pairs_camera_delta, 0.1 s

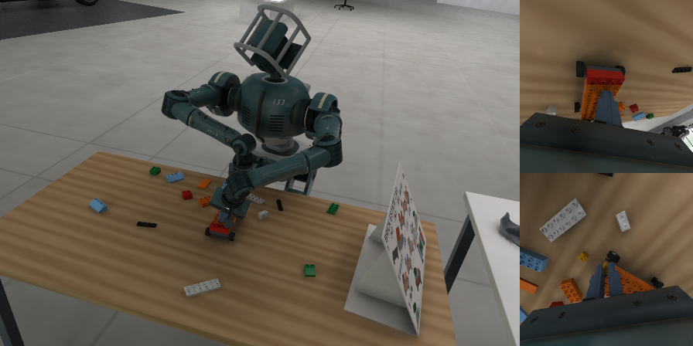R -65 89 1346, -8 86 51, 52 47 -71, 8. L -120 142 1240, -31 53 79, -90 -43 -7, 0. Base. Camera 828, 7 -86 -50

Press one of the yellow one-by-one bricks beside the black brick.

R: position x=+0 y=+4 z=+2 rotation rx=-0.1 ry=+0.0 rz=+0.0 grip=-8 | L: position x=+1 y=+3 z=+2 rotation rx=+0.1 ry=+0.2 rz=-0.1 grip=+1
